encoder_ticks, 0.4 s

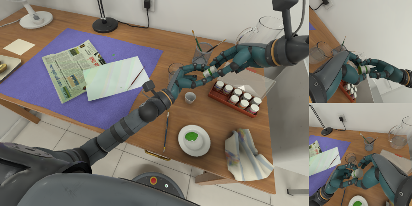R joints 65 42 -46 103 79 -78 66, 476 -56 971, -25 62 -74, 96 5 -27, 44, tips 15 17 125, 24 76 125, 6 76 125, -10 40 66, -21 39 60. L joints 7 19 -34 113 -21 -11 137, 468 -34 951, 33 -92 20, -94 -34 1, 22, tips 15 -27 124, 23 -63 126, 6 -64 125, -10 -43 56, -22 -41 51. Torso joints 654. Camera 119 22 1281, 50 17 -85, 32 -95 0
2789,2525,1519,3215,2942,1163,2794,44,15,17,125,24,76,125,6,76,125,-10,40,66,-21,39,60,2126,2261,1664,3339,1813,1925,3603,22,15,-27,124,23,-63,126,6,-64,125,-10,-43,56,-22,-41,51,654

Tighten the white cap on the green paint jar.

2788,2526,1520,3215,2942,1163,2793,37,15,22,125,24,72,125,6,72,125,-10,41,66,-21,39,60,2126,2261,1664,3339,1813,1925,3603,7,17,-47,118,22,-52,122,6,-54,120,-11,-42,56,-21,-41,51,654
